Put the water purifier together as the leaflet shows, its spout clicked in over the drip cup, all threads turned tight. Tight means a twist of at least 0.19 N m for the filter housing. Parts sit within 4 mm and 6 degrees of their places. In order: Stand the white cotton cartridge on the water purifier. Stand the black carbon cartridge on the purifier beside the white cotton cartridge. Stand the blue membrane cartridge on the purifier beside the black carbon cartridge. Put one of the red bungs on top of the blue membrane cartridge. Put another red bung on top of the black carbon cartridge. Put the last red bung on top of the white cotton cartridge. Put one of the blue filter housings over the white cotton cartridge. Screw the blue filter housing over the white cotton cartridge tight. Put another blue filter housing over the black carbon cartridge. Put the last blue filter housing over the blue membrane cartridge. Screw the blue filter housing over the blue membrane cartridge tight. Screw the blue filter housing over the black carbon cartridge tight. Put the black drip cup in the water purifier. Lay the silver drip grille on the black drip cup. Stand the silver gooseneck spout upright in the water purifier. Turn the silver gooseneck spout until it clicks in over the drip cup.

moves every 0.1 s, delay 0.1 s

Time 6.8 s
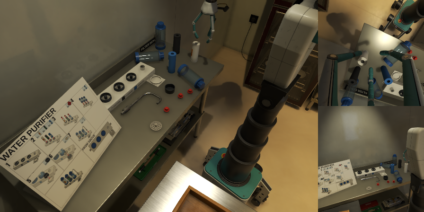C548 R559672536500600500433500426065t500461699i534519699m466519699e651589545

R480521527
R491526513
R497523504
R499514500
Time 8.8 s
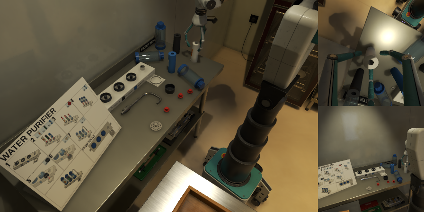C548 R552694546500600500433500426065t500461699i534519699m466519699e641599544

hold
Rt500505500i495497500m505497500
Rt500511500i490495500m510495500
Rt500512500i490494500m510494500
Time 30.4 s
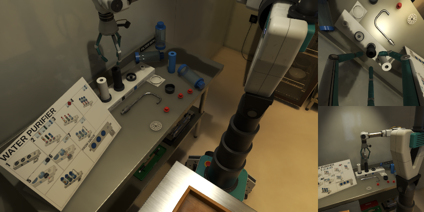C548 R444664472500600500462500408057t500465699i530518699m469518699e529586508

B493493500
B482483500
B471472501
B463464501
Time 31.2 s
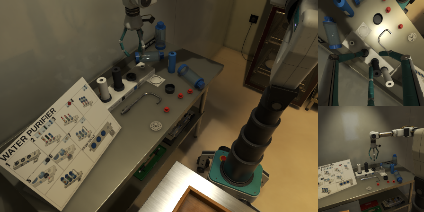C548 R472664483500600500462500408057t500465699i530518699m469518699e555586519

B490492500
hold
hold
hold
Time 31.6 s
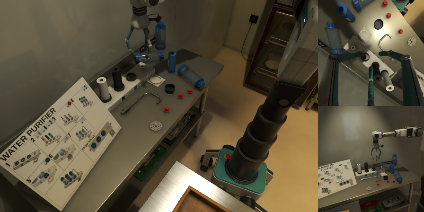C548 R476664484500600500462500407057t500465699i530518699m469518699e560586519

hold
hold
hold
hold
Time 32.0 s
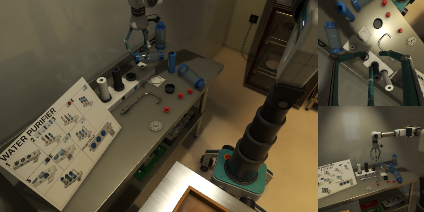C548 R476664484500600500462500408057t500465699i530518699m469518699e561586520

hold
hold
hold
hold
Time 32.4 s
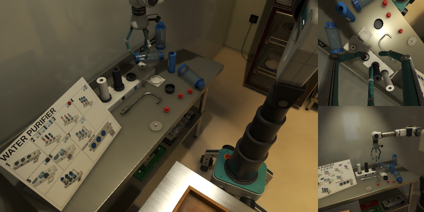C548 R476664484500600500462500407057t500465699i530518699m469518699e561586521

R504492501t500497500i503501500m498501500
R509485506t500496500i504502500m496502500
R521482516m497502500
R533485528
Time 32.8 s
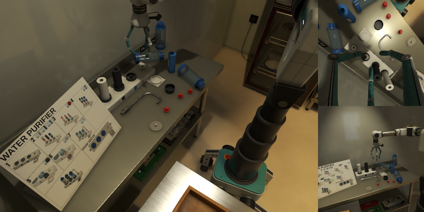C548 R478661485500600500462500407063t500462699i533519699m467519699e562585522

R545494539
R553502545e552501544
R557510548e556504542
R556515547e558504538
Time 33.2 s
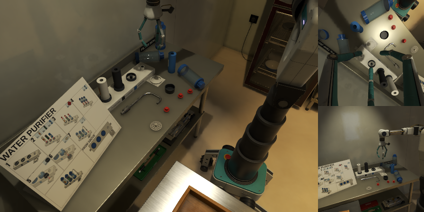C548 R493660499499600500462500408065t500461699i534519699m466520699e575584535

R554524545
R549532541
R537538530
R525540519
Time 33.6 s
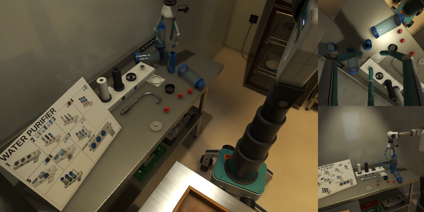C548 R511669516499600500462500408065t500461699i534519699m466520699e595587547

R512535508
R504527502
R501515499
hold
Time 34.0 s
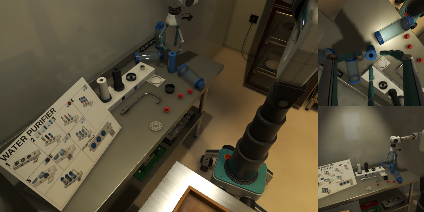C548 R516681520500600500462500407065t500461699i534519699m466520699e601593549

hold
hold
hold
hold
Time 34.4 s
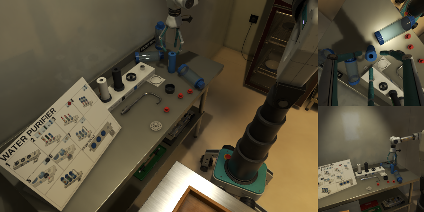C548 R516682519500600500462500407065t500461699i534519699m466520699e601594549

hold
R500505499
R500512499
R501521499e500506499
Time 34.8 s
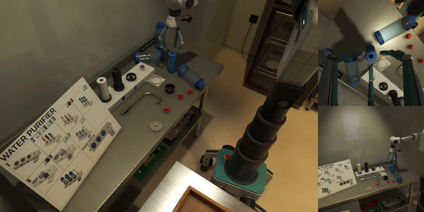C548 R516683520500600500462500408065t500461699i534519699m466520699e601594549

R501525499
R501524499
R501520499
R500512498
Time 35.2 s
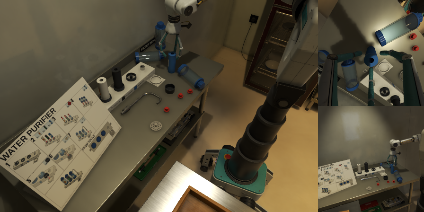C548 R516692520500600500462500407065t500461699i534519699m466520699e600596549

hold
hold
hold
Rt500502500i498499500m502499500
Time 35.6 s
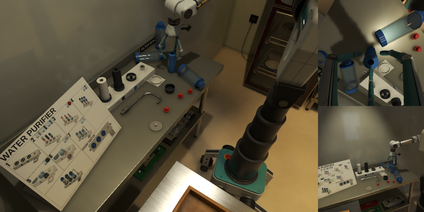C548 R516694519500600500462500407065t500461699i534519699m466520699e600598548

Rt500508500i493496500m507496500
Rt500511500i490494500m510494500
R501499499t500511500i490494500m510494500
Rt500501500i499500500m502499500
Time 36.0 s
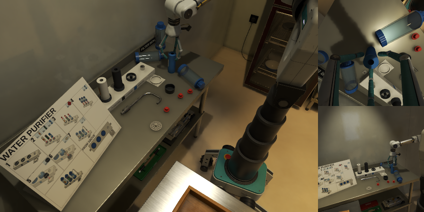C548 R516694519500600500462500407046t500471699i526515699m474515699e600598548

Rt500504499i495497499m506497498
Rt500509497i488493496m512493496
Rt500514497i482490495m518490495
R500496499t500513497
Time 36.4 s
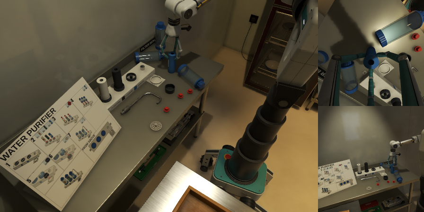C548 R516694520500600500462500407039t500474698i523513699m478513699e600598548

R500487499m516491495
R499475498
R491461494m515490495
R480453488
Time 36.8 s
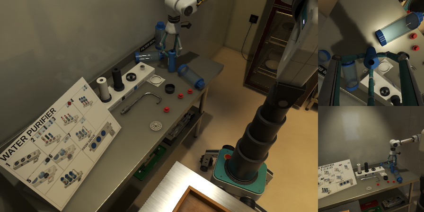C548 R516689520500600500462500408038t500474698i523513699m479513699e600597549

R462453479e464482486
R447460472e451484477
R436468467e440487467
R432475465
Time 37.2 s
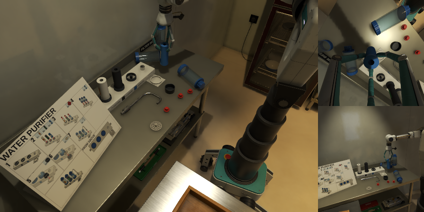C548 R502674513500600500462500407038t500474698i523513699m478513699e590591544

R431481465
R432486465
R432491466
R436498467
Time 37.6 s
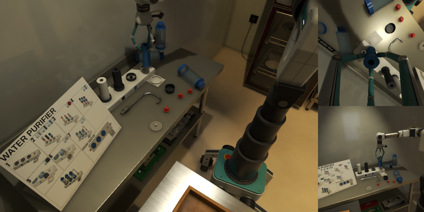C548 R477668501501600500462500407038t500474698i523513699m478513699e568589528

R450508474
R466516481
R483519491
R494517497
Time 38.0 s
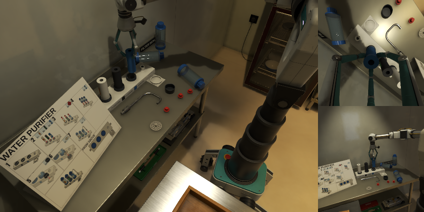C548 R460672492501600500462500407038t500474698i523513699m478513699e552591506

R500510500
hold
R501500499
Ri484490495m516491495
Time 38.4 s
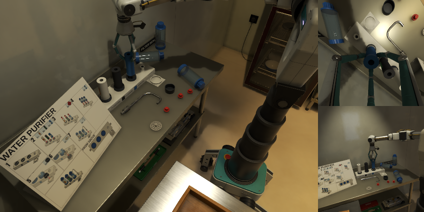C548 R459676492500600500462500407038t500474698i523513699m478513699e551594503

hold
hold
hold
hold
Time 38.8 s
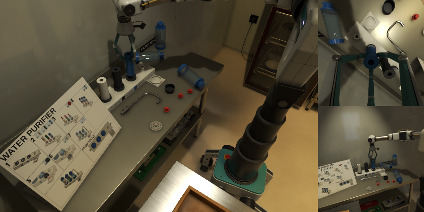C548 R459676492500600500462500407038t500474698i523513699m479513699e551594503

R501504498e499501496
R501509498e497503494
R501514498
R501516498
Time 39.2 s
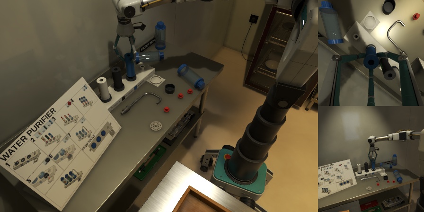C548 R459678492500600500462500408038t500474698i523513699m479513699e550594503

R501516498
R501515499
R501510499
hold
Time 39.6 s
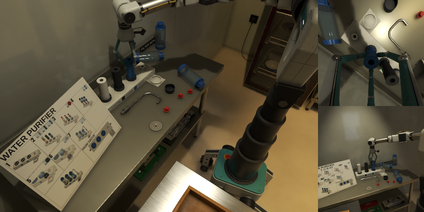C548 R459684492500600500462500407038t500474698i523513699m479513699e550597501

Ri483492495
hold
hold
Rt500506499i491496498m508495498
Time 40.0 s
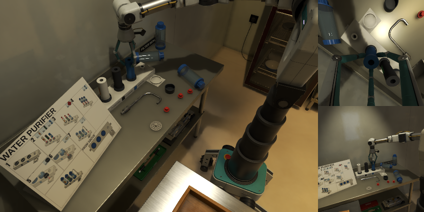C548 R459684492500600500462500407038t500474698i523513699m479513699e550597501

Rt500499500i500499500m500500501
Ri501500500m499500500
Rt500499500i501501500m499501500
Rt500499500i501501500m498501499
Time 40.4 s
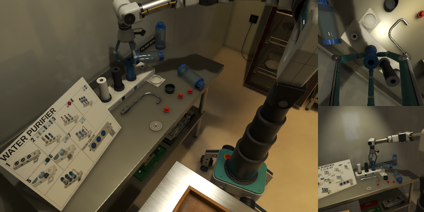C548 R459685492500600500462500407042t500472699i525513699m477514699e550598501

Rt500497500i502501500m498501500
Rt500493500i505503500m494504500
Rt500494501m494503501
hold
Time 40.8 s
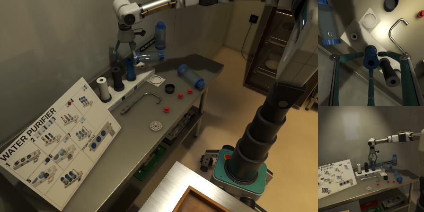C548 R459685491500600500462500407052t500467699i528516699m473516699e550598501

R502498499
Ri501501501
Rm499500500
hold
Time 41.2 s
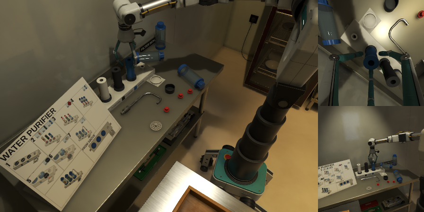C548 R459685492500600500462500408057t500465700i531517699m470517700e550598501

hold
R501489499
R502479499
R503469498500499500500
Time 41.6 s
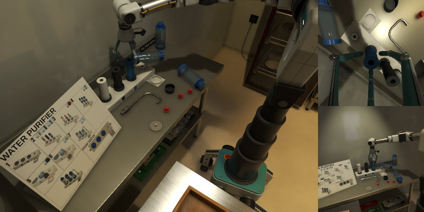C548 R459683492500600500462500407057t500465700i531518700m470517700e550597501

R508467497500498500500
R520471494500496500500e513485526
R536478492500494500500e522486540
R553487489500491500500e533490550
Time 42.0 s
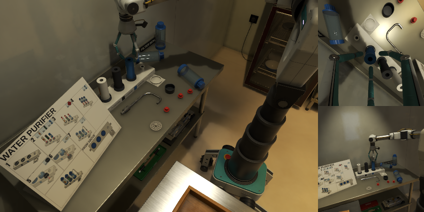C548 R462673491500600500465500406057t500465700i531518700m470517700e552592507

R565493486500489500500
R571499484500487499500
R573503483499485499500
R573507483499484499500e541503537
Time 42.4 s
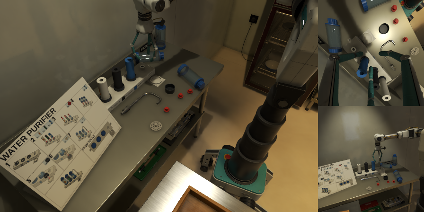C548 R488671486499600501480500402057t500465700i531518700m470517700e569590529

R572508483499483499500e539502532
R572509483500483499500
R571510483500483499500
R571512482500484499500
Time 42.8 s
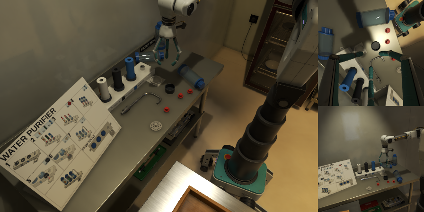C548 R510674482499600500498500400057t500465700i531518700m470517700e580590538

R568514482500485499500
R558518483500487499500
R545523485500488499500e518510508
R531537488500489499500
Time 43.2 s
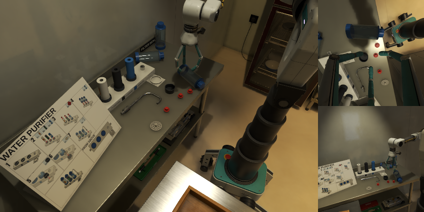C548 R533680476499600500516501401057t500465700i531518700m470517700e591594545

R521548490500490499500
R513552493500491499500
R507547495500493500500
R502537498500496500500
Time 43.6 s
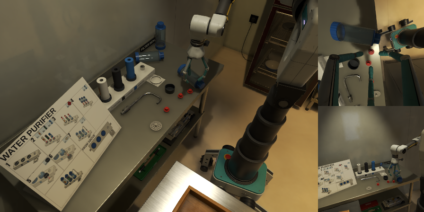C548 R540696474500600500528500404057t500465700i531518700m470517700e593602545

R501527499500498500500
R500515499
hold
hold
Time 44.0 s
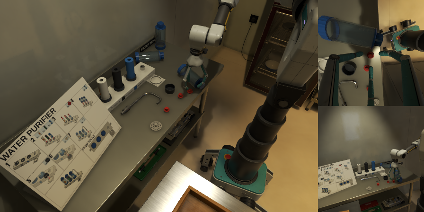C548 R540706473500600500531500405057t500465700i531518700m470517700e593608543

hold
hold
hold
hold
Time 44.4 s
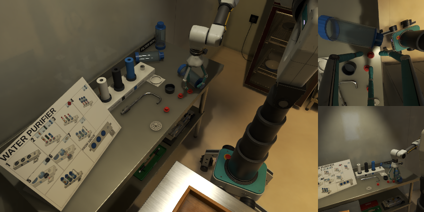C548 R540706473500600500531500405057t500465700i531518700m470517700e593608543

hold
hold
R500499499
hold
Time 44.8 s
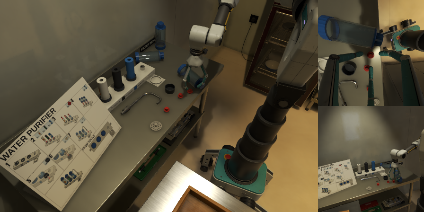C548 R540706473500600500531500405057t500465700i531518700m470517700e593608543

hold
R499507498t500505500i495497500m505498500
R498516498
R498523498t500505500i495497500m505497500
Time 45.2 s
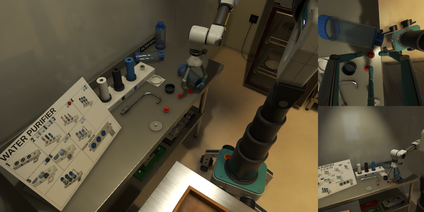C548 R540708473500600500530500405049t500469700i527515700m473516700e593609542

R499522498t500505500i495497500m504497500
R501515498t500503499i495498499m504497499
R501507499t500509498i489494497m511494497
Rt500502499i497498499m503499499
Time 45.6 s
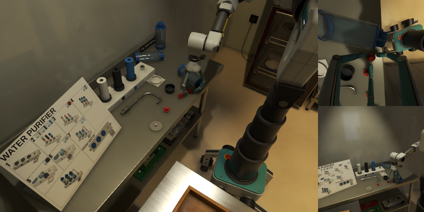C548 R540714473500600500531500405038t500474699i522513699m478513699e593612541

Rt500506499i492495498m507496498
Rt500497502i505503502m495503502
Rt500499502i501501502m499501502
Rt500504501i497498502m503498502
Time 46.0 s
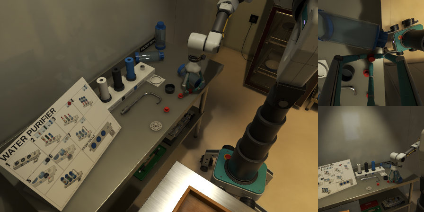C548 R539714473500600500531500405030t500477699i518510699m481511699e593612541

Rt500511500i490494500m510494500
Rt500513500i495497500m510494500
Rt500505499i494496498m506496498
Rt500509496i486492494m513492494
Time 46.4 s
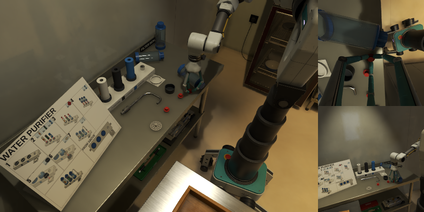C548 R539714473500600500531500405016t500486700i513507700m487508701e593612541

Rt500515493i479488490m520488490
Ri478488490m521488490
R501497498
R501488498
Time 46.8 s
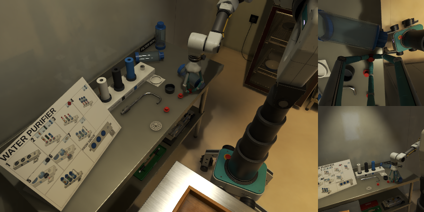C548 R539714473500600500531500405016t500486699i512507700m487508700e593612541

R499475499
R492458501e499474508
R484445503
R469439506
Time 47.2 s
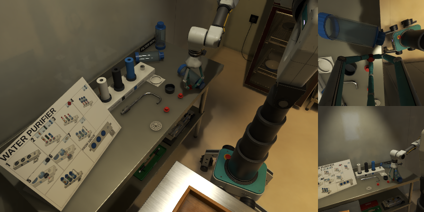C548 R538705474500600500530500405016t500486699i512507700m487508700e593609542

R457441509
R445447512
R438454514
R434460514
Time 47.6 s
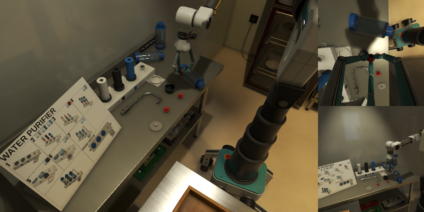C548 R519683478500600500531500405016t500486699i512507700m487508700e584595540

R431465515e467480479
R429469515e465482475
R428471516
R428474516
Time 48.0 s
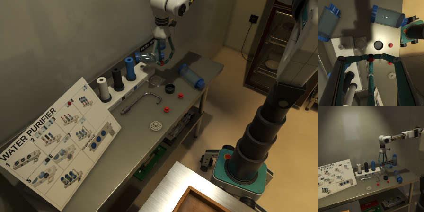C548 R498673483501600500531499405016t500486699i512507700m487508700e575590534

R428476517
R429481516
R433487515e459496446
R447498512
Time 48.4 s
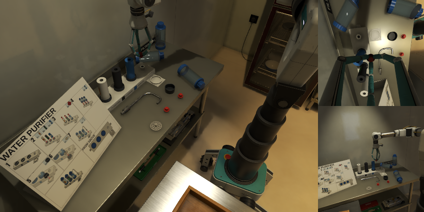C548 R472666489501600499531499405016t500486699i512507700m487508700e561587520

R463507508
R481515505
R493516503
R500511501
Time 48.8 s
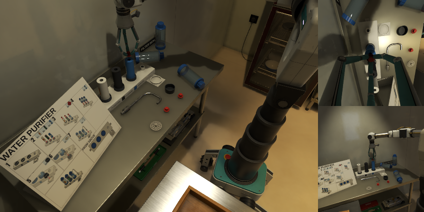C548 R459668491501600499531499405016t500486699i512507700m487508700e551588504

hold
hold
hold
hold
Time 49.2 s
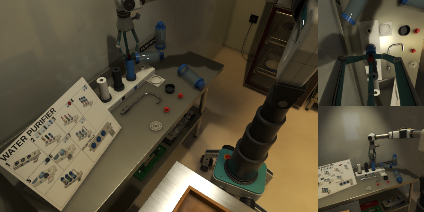C548 R459671492500600500531500405016t500486699i512507700m487508700e551589504

hold
hold
hold
hold
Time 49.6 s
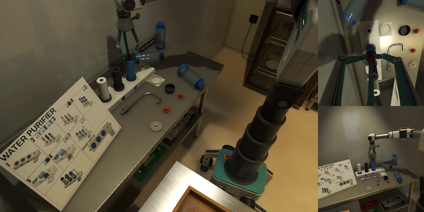C548 R459671492500600500531500405016t500486699i512507700m487508700e551589504

hold
hold
R502503498
R502508497
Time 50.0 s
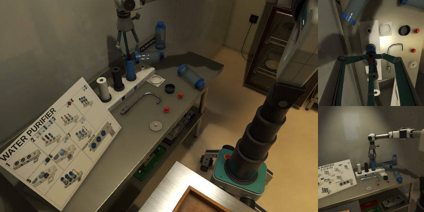C548 R459671492500600500531500405016t500486699i512507700m487508700e551589504

R502513497
R501513498
R501513498
R501514499
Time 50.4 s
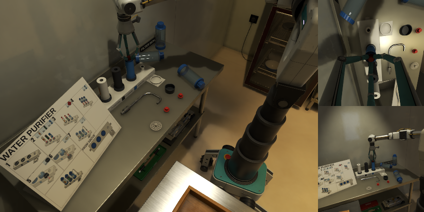C548 R459674491500600500531500405016t500486699i512508700m487508700e551591504

R501517499
R501518499
hold
hold
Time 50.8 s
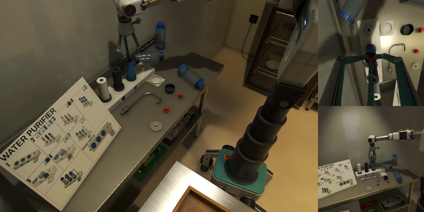C548 R459676491499600500530500405016t500485698i512507699m487508699e550593503

R502512499
R502508499
R502504499
R502502499
